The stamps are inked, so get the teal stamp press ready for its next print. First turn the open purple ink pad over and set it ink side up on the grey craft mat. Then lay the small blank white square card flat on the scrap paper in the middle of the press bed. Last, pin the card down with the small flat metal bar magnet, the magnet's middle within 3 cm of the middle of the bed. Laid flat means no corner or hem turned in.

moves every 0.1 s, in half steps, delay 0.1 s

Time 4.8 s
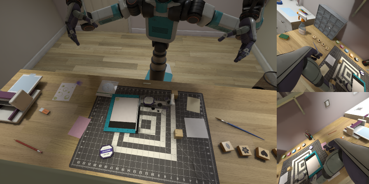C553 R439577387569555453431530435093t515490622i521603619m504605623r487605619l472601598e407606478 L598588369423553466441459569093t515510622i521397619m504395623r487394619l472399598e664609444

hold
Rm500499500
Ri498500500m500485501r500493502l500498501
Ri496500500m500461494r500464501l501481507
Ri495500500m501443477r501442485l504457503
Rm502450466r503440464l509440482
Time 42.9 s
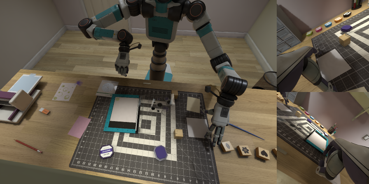C553 R478644385497597477488477403006t517530604i518565605m507536586r491531578l481532571e411610463 L579655310473596508509494599093t517515621i523387615m504351598r483358592l474446607e622638402

R500500500 L491500485
L493500495
R500498500
hold
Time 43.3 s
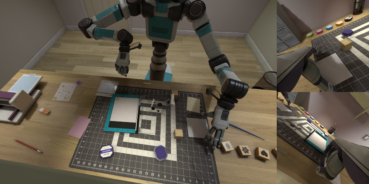C553 R478644385497597477488477403006t517530604i518566605m507536586r491531578l481532571e411610463 L577655308470595507508496600093t517515621i523387615m504351598r483358592l474446607e620638401

hold
hold
L504498502
L508498503
L506498503
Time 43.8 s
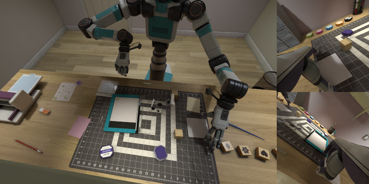C553 R478644385497597477488477403006t517530604i518566605m507536586r491531578l481532571e411610463 L577655308470595507508496600093t517515621i523387615m504351598r483358592l474446607e621638402

hold
hold
L505500512502500496500
L508500521501502490500
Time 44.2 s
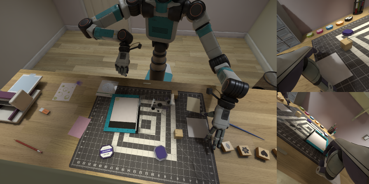C553 R478644385497597477488477403006t517530604i518566605m507536586r491531578l481532571e411610463 L578655309470595507508495600093t517515621i523387615m504351598r483358592l474446607e621638402

L509498527503504486500
L509498531505504484500
L511500535504504480500
L511502537504504480500
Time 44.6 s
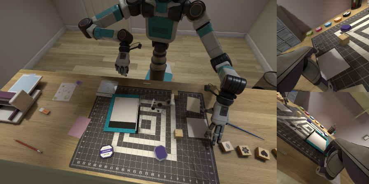C553 R478644385497597477488477403006t517530604i518566605m507536586r491531578l481532571e411610463 L580655315482598510510492599093t517515621i523387615m504351598r483358592l474446607e625637404

L511500535504504482500
L511500531504504482500
L509500527505504484500
R502498502 L508502525503504488500
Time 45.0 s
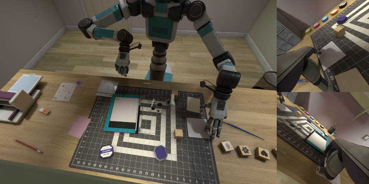C553 R478644385497597477488477403006t517530604i518566605m507536586r491531578l481532571e411610464 L583656323496599513512488599093t517515621i523387615m504351598r483358592l474446607e629636406

L505508516501502492500
L505514506
L510510501
L518502498
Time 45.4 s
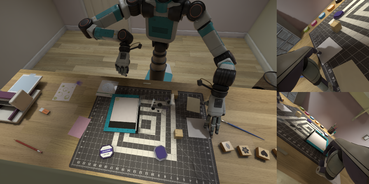C553 R478644385497597477488477403006t517530604i518566605m507536586r491531578l481532571e411610463 L585658325501599513512486598093t517514621i523387615m504351598r483358592l474446607e630636407

L520498496
L518496496
L510490499
L500482498
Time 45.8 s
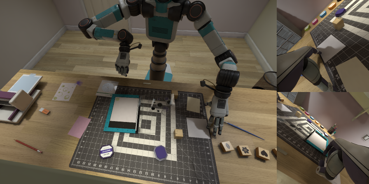C553 R478644385497597477488477403006t517530604i518566605m507536586r491531578l481532571e411610463 L589657325501599514512486598093t517515621i523387615m504351598r483358592l474446607e632635408

L491482487499498508500
L484488475497498516500
L479496466496496520500
L474500458494494525500
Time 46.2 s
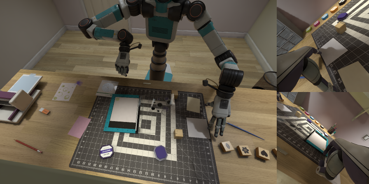C553 R478644385497597477488477403006t517530604i518566605m507536586r491531578l481532571e411610463 L586655321493599512512489599093t517515621i523387615m504351598r483358592l474446607e629636405

L472502458494494525500
L476502462494494523500
L479500468496496520500
L483500473495496516500
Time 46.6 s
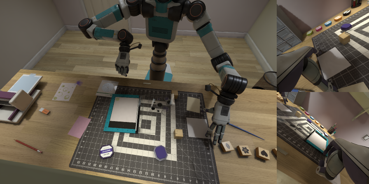C553 R478644385497597477488477403006t517530604i518566605m507536586r491531578l481532571e411610463 L580655312476597508509494599093t517514621i523387615m504351598r483358592l474446607e622638403

L491500485497498510500
hold
R500498502
hold
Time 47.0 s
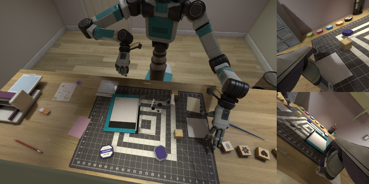C553 R478644385497597477488477403006t517530604i518566605m507536586r491531578l481532571e411610463 L578655309469595507508496600093t517514621i523387615m504351598r483358592l474446607e621639402

R498500500 L500500500
L500498500
L501498506500500496500
L503500516501500492500
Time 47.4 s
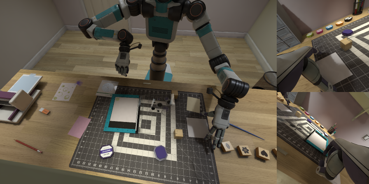C553 R478644385497597477488477403006t517530604i518566605m507536586r491531578l481532571e411610463 L578655309470595507509496600093t517514621i523387615m504351598r483358592l474446607e621639402

L508500523503502488500
L511500529505504484500
L513500533504504482500
L515500537504504480500
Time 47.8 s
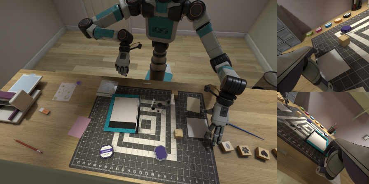C553 R478644385497597477488477403006t517530604i518566605m507536586r491531578l481532571e411610463 L580655314480598509510493599093t517514621i523387615m504351598r483358592l474446607e625638404

L513500537504504480500
L511500535504504480500
L509500531505504484500
L508502525505504486500
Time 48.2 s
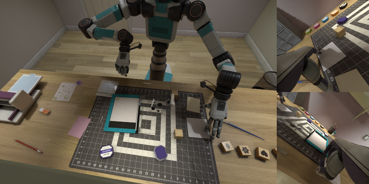C553 R478644385497597477488477403006t517530604i518566605m507536586r491531578l481532571e411610463 L583656322495599512511489599093t517514621i523387615m504351598r483358592l474446607e629636406

L506506518503504490500
L503514510
L506512503500500498500
L512506499
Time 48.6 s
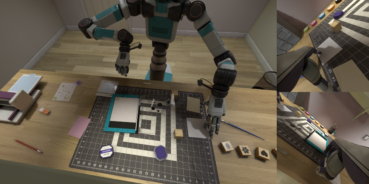C553 R478644385497597477488477403006t517530604i518566605m507536586r491531578l481532571e411610463 L584658325501599514512486598093t517514621i523387615m504351598r483358592l474446607e630636407

L518500498
R500498500 L520500498
L516494497
L510484497
